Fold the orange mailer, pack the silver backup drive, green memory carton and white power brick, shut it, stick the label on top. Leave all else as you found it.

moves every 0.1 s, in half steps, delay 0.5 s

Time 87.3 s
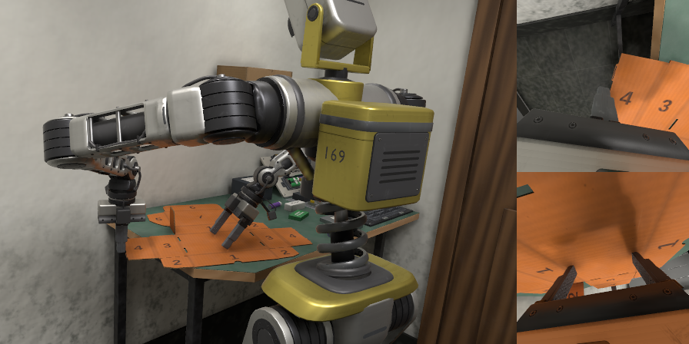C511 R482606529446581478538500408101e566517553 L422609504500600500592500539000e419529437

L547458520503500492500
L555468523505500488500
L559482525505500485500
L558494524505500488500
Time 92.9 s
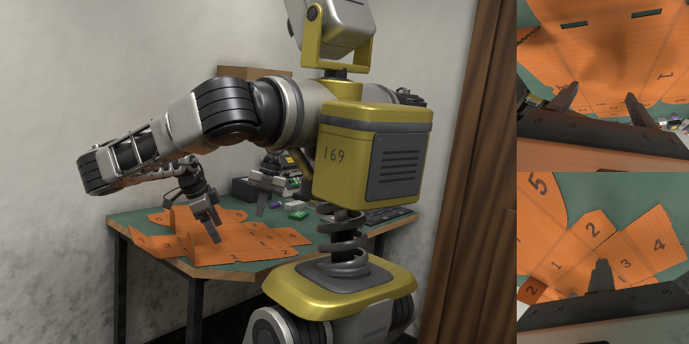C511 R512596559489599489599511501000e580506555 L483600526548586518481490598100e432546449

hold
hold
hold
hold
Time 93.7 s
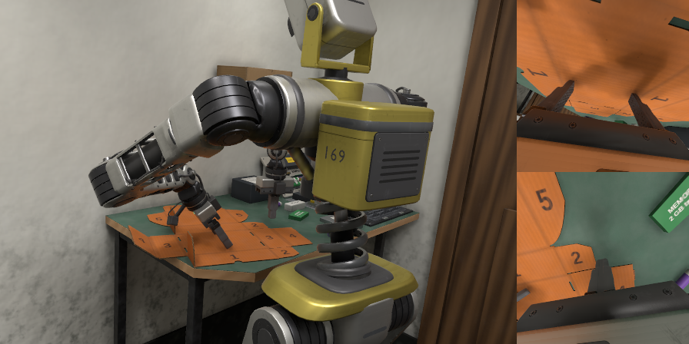C511 R520601572500600500592500539000e579508555 L485606531554581523461500592099e435549450

R500502503
hold
R498506501
R498524504
R497542505
R497538503
R494522500
R489508499
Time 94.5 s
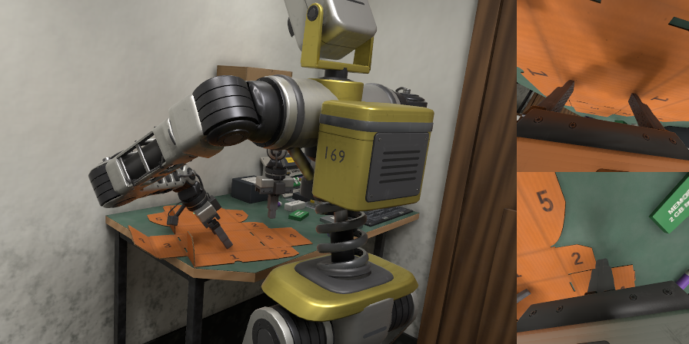C511 R520601572500600500592500539000e579508555 L485606531554581523461500592099e435549450

R485502495
R485492495
R489480496
R485466495
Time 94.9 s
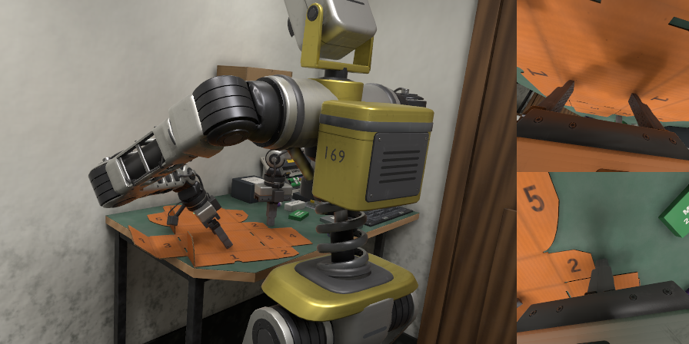C511 R520608572500600500592500539000e576512555 L485606531554581523461500592099e435549450

R479460492
R471456488
R460456485
R443460478495500510500e477482499
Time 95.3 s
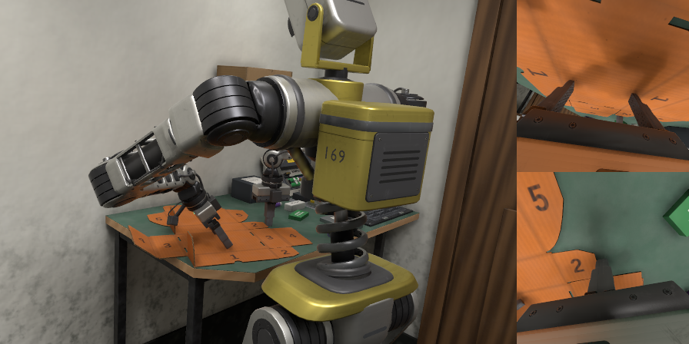C511 R518607572501600500592499538000e575512555 L485606531554581523461500592099e435549450

R430470471493500517500e475490498
R421490468492500518500e470506497 L500522497
R423504469492500518500e468520496
R428528473492500518500e468530494
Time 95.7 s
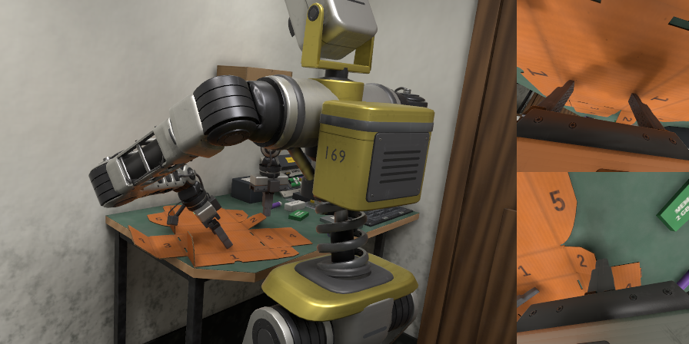C511 R515598570501600501592499538000e575508555 L485606531553581523461500592099e435549450

R436546476492500518500
R456556483495500512500
R472556490498500507500
R486544496
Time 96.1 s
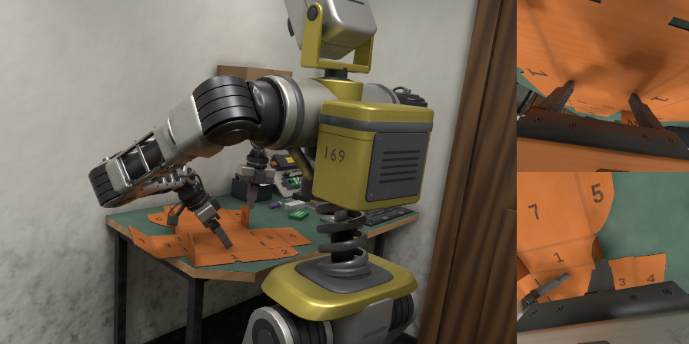C511 R500593564491599496592510538000e570506554 L485606531554581523461500592099e435549450

R496524498
R511484488502500496500
R527454473505500488500
R552450465508500479500
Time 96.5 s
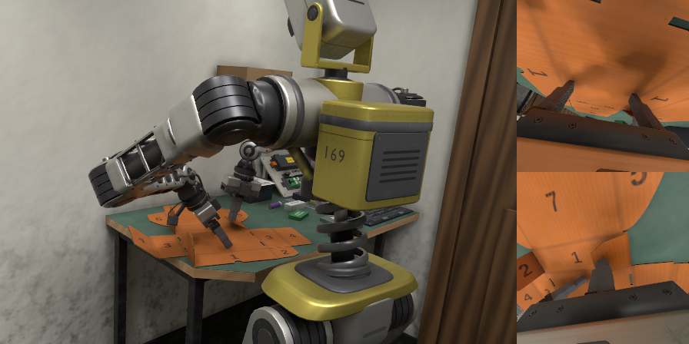C511 R488603559480598492590521538000e562514553 L485606531554581523461500592099e435549450

R574468467509500474500
R588486479507500478500e531454505
R593494493505500485500e548466506 Le501500502
R593500503e573490508
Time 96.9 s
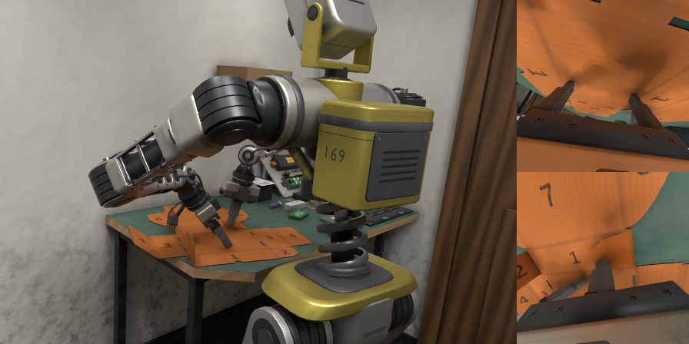C511 R490601556483598494591518538000e562513553 L485606531554581523461500592099e435549450

R591504513500500497500e590506506
R592506517e594512500
R590504517e595518493
R591506516e594514486
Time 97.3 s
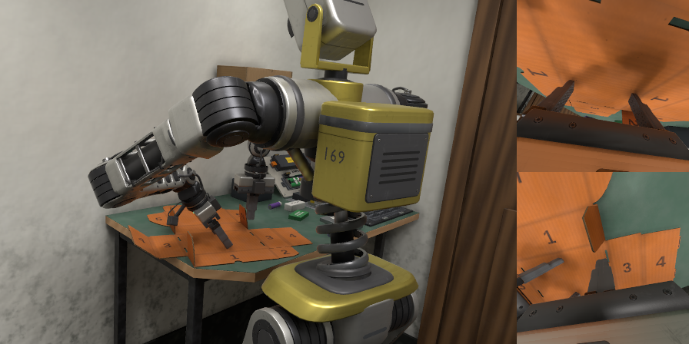C511 R505596550497600499592503538000e566504554 L485606531554581523461500592099e435550450

R590510517e589516480
R578526516e575526479
R563544514e551528482
R533546511
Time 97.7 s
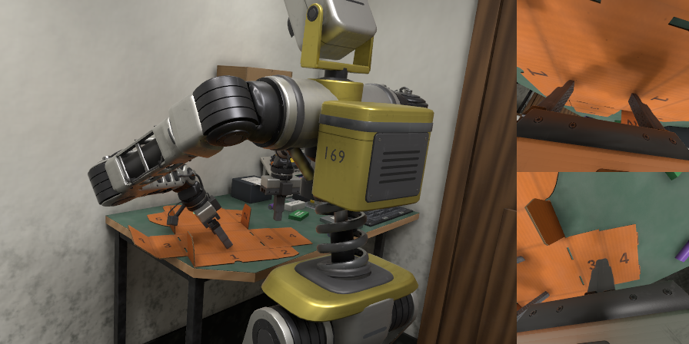C511 R526596553499600500592500538000e585504555 L485606531554581523461500592099e435549450

R510540505
R494530500
R492518499
R489508496
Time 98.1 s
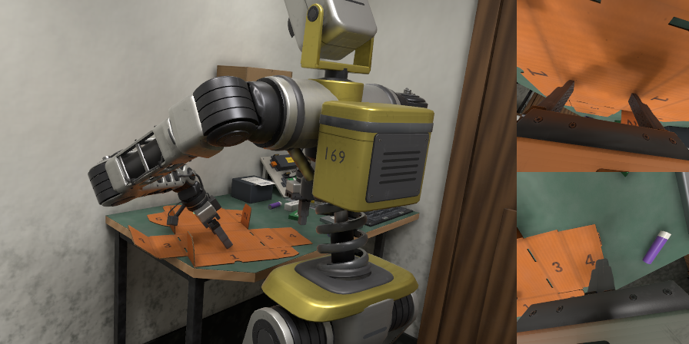C511 R545602556499600500592501539000e607510550 L485606531554581523461500592099e434549450

R485502495
R485492495
R489482499
R486470496
